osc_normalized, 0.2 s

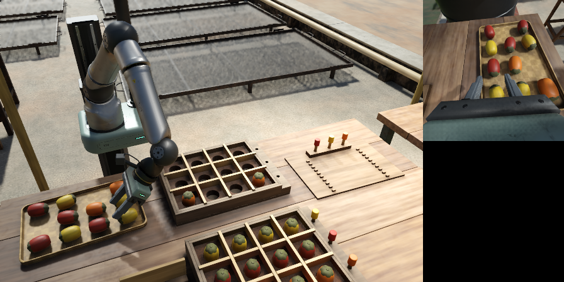R 579 -37 76, -1 -71 -71, -100 2 0, 49. Base. Camera 1307 -20 802, -75 29 -59, 37 93 -1

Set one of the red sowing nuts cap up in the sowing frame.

[-0.004, -0.094, -0.010, 0.000, 0.000, 0.000, 0.10, 0.000, 0.000, 0.000]
